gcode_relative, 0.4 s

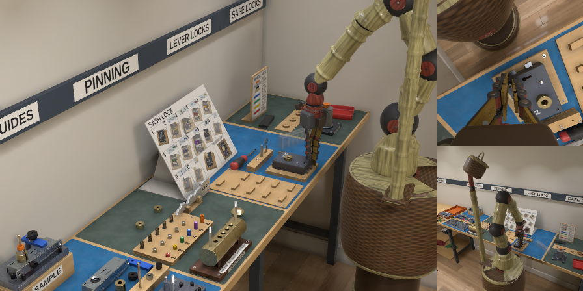R 334 18 65, 1 0 -100, 43 90 0, 7. Base. Camera -401 2091 1137, 43 -79 -43, -88 -48 0

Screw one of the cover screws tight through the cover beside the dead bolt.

G91 G1 X4.5 Y2.6 Z-0.2 A0.1 B0.4 C-48.9 S0.3
